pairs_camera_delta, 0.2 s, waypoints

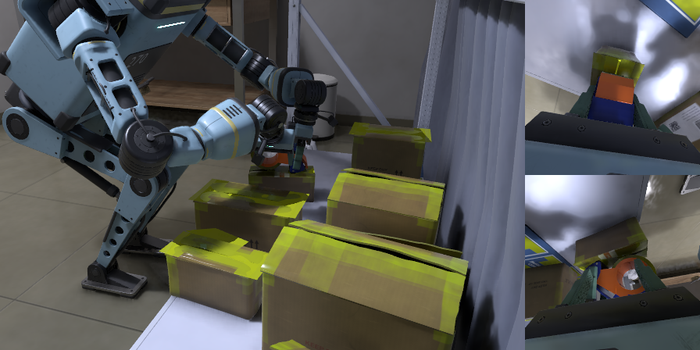R 36 -44 1214, 11 48 87, -98 -9 18, 75. L 101 -42 1300, -16 91 40, -4 39 -92, 58. Base. Camera 899, 0 -92 -40

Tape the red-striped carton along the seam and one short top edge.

R: position x=+22 y=-4 z=+2 rotation rx=+1.5 ry=-15.2 rz=-6.5 | L: position x=-34 y=+6 z=+6 rotation rx=+0.0 ry=-0.2 rz=+0.7 grip=-9 | base forward=+0 left=+0 turn_left=+0.0
